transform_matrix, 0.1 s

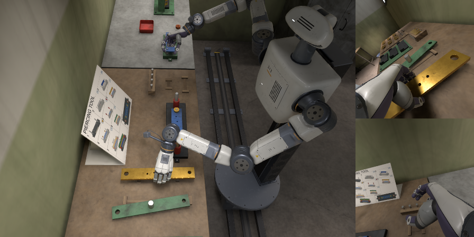R 435 -521 226, 44 63 -64, 82 -58 0, 50, tips 15 14 124, 23 79 125, 7 80 126, -10 40 66, -21 39 59. L 661 104 45, 15 -2 -99, -39 -92 -4, 46, tips 16 -14 125, 20 -77 126, 4 -73 126, -12 -73 122, -28 -71 110. Base. Camera 788 676 1219, -21 -58 -79, -96 28 4
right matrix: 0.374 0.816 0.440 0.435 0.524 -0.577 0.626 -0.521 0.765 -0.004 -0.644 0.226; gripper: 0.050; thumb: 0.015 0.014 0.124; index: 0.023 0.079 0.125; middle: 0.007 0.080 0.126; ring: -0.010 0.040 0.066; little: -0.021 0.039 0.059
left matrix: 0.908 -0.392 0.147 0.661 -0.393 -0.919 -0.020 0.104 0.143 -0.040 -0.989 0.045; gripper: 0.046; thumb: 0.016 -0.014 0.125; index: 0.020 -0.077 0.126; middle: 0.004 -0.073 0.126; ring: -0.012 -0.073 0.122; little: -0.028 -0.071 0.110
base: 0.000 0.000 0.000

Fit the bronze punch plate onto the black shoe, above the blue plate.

right matrix: 0.372 0.816 0.441 0.433 0.524 -0.577 0.626 -0.521 0.766 -0.002 -0.643 0.226; thumb: 0.015 0.015 0.124; ring: -0.010 0.041 0.066; little: -0.022 0.039 0.059
left matrix: 0.908 -0.392 0.148 0.658 -0.393 -0.919 -0.020 0.104 0.144 -0.040 -0.989 0.052; gripper: 0.032; thumb: 0.018 -0.048 0.115; index: 0.020 -0.056 0.121; middle: 0.004 -0.063 0.122; ring: -0.013 -0.068 0.120; little: -0.027 -0.071 0.109
